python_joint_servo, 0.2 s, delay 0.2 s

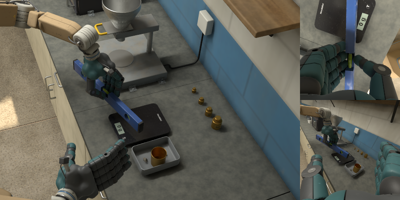R joints 48 6 54 93 -82 -6, 640 82 1142, -2 99 -11, 96 5 29, 156, tips 0 -96 181, 43 93 184, 14 93 184, -14 93 184, -43 93 184. L joints 2 58 106 -127 84 -102, 469 497 958, 29 2 -96, -41 -90 -15, 16, tips 0 23 179, 43 -18 183, 14 -18 183, -14 -18 183, -43 -18 183. Torso joints 620. Camera 1069 -700 2337, -22 65 -73, 92 38 6
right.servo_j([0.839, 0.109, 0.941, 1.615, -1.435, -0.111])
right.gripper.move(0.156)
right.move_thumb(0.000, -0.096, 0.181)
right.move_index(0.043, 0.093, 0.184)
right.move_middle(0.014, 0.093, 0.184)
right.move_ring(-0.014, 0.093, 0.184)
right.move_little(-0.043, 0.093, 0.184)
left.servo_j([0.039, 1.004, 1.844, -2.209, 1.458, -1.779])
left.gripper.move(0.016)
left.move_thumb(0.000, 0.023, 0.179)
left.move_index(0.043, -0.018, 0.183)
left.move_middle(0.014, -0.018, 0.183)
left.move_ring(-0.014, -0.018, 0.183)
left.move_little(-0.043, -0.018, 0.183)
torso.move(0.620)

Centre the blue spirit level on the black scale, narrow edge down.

right.servo_j([0.837, 0.108, 0.947, 1.614, -1.436, -0.109])
left.servo_j([0.355, 0.743, 1.568, -2.518, 1.620, -1.666])
left.gripper.move(0.001)
left.move_thumb(0.000, 0.001, 0.169)
left.move_index(0.043, -0.008, 0.179)
left.move_middle(0.014, -0.008, 0.179)
left.move_ring(-0.014, -0.008, 0.179)
left.move_little(-0.043, -0.008, 0.179)
